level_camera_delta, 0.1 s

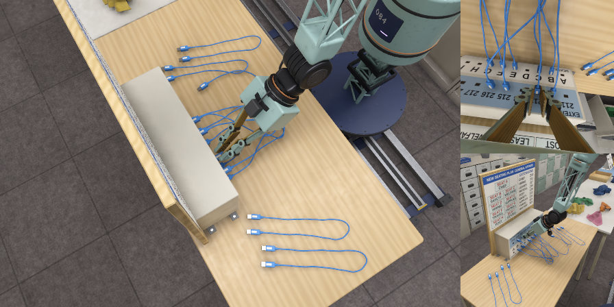R -36 934 340, -57 75 -34, 51 0 -86, 15. Camera 1093, -2 94 33, 100 2 0

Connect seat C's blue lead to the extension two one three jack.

R490500493499500501485
